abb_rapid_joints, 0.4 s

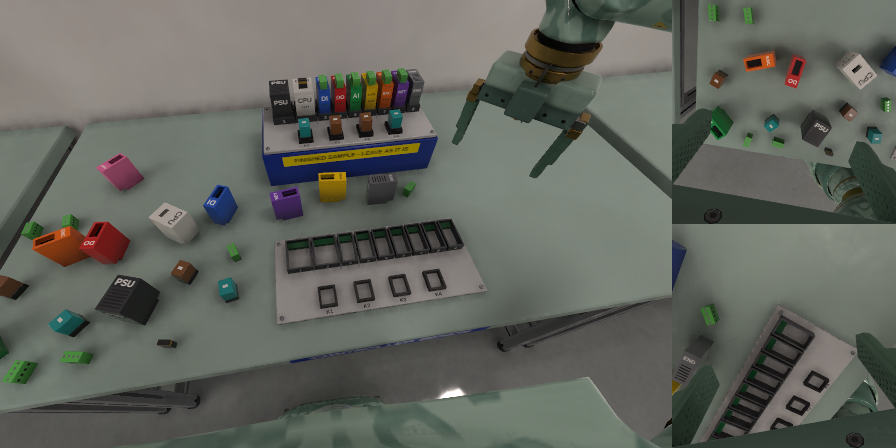R joints 117 60 -98 111 139 -115 134, 453 -293 192, 0 1 -100, -70 -71 0, 110. L joints 146 62 -115 92 162 -136 79, 455 399 320, -1 0 -100, 0 -100 0, 110. Torso joints 295. Base. Head -7 55. Camera 156 -10 469, 57 -7 -82, -12 -99 0
T_ROB_R: MoveAbsJ [116.8,60.2,-97.6,111.4,139.5,-115.2,134.1], vmax, fine, tool0;
T_ROB_R: g_MoveTo 110.0;
T_ROB_L: MoveAbsJ [145.7,62.2,-115.1,92.2,162.1,-135.6,79.2], vmax, fine, tool0;
T_ROB_L: g_MoveTo 110.0;
Set_torso [295.0];
Set_base [0.0,0.0,0.0];
Set_head [-6.9,55.0];

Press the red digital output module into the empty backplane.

T_ROB_R: MoveAbsJ [116.8,60.2,-97.6,111.6,139.5,-115.2,134.3], vmax, fine, tool0;
T_ROB_L: MoveAbsJ [145.7,62.3,-115.1,92.3,162.2,-135.6,79.2], vmax, fine, tool0;
Set_base [9.2,-10.1,0.0];
